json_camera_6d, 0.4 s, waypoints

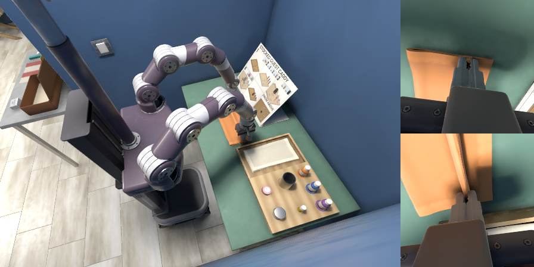R 245 21 1091, 9 53 84, 96 -26 7, 5. L 187 -162 1218, 7 54 84, 96 -25 8, 4. Base. Camera 973, -7 -54 -84
{"right": {"position": [0.245, 0.021, 1.091], "rotation": [-0.255, -0.804, 0.537, 0.963, -0.260, 0.067], "gripper": 0.005}, "left": {"position": [0.187, -0.162, 1.218], "rotation": [-0.252, -0.804, 0.539, 0.965, -0.251, 0.078], "gripper": 0.004}, "base": [0.000, 0.000, 0.000]}

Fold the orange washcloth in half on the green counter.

{"right": {"position": [0.250, 0.017, 1.086], "rotation": [-0.252, -0.805, 0.538, 0.964, -0.255, 0.070], "gripper": 0.036}, "left": {"position": [0.191, -0.166, 1.214], "rotation": [-0.244, -0.804, 0.542, 0.967, -0.243, 0.075], "gripper": 0.036}, "base": [0.000, 0.000, 0.001]}
